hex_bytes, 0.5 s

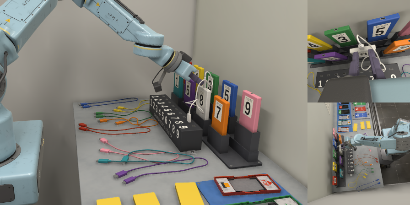R 140 231 954, 79 58 23, 27 0 -96, 21. Base. Camera 1212, 1 31 95, 100 -3 0

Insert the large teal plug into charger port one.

69A80C3FA9394D26D4B4B800800800
